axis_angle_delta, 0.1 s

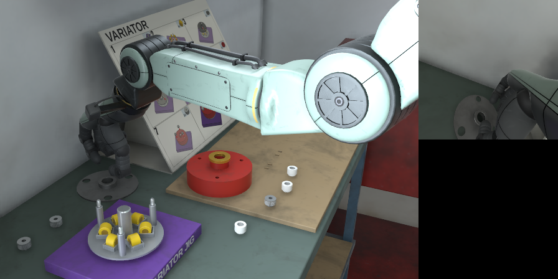R 788 -155 835, 1 0 -100, 95 -32 1, 23, tips 22 27 129, 22 86 130, 8 52 89, -13 49 80. Camera 238 451 1278, 44 -79 -43, -88 -48 0

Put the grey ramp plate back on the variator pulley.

position: 0.0 0.0 -1.0; rotation: 0.06 -0.14 -0.99 2.7; gripper: 2.3; thumb: 0.0 0.0 0.0; index: -0.1 0.1 0.0; middle: 0.0 0.0 0.0; ring: 0.0 0.0 0.1
